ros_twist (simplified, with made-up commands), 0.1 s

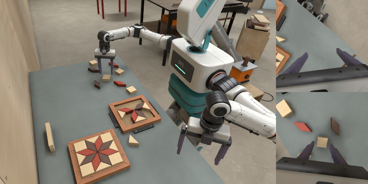R 462 -395 918, 0 0 -100, 91 -42 0, 68. L 330 440 1028, 0 0 -100, -77 64 0, 128. Base. Camera 725 740 1657, -32 -72 -62, -92 38 4

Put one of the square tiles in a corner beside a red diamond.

right_twist: {linear: {x: 0.006, y: 0.008, z: -0.053}, angular: {x: 0.00, y: 0.00, z: 0.00}}
right_gripper: {position: 0.068}
left_twist: {linear: {x: 0.000, y: 0.000, z: 0.000}, angular: {x: 0.00, y: 0.00, z: 0.00}}
left_gripper: {position: 0.128}
cmd_vel: {linear: {x: 0.000, y: 0.000}, angular: {z: 0.00}}
